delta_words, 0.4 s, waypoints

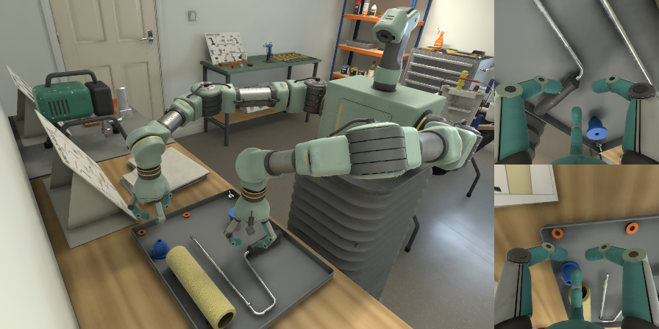R -232 590 686, 0 100 0, 100 0 6, 30, tips 0 -23 133, 19 11 132, -20 11 132. L 40 598 620, 0 100 -1, -90 0 -44, 49, tips 0 33 134, 28 -16 134, -28 -16 134. Base. Camera 654, 3 50 87, 100 -6 0

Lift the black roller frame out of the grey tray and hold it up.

R right 0t500500500i500500500m500500500 L right 3 down 43 tipaway 0 close 1t500499501i500500500m500500500 B500500500
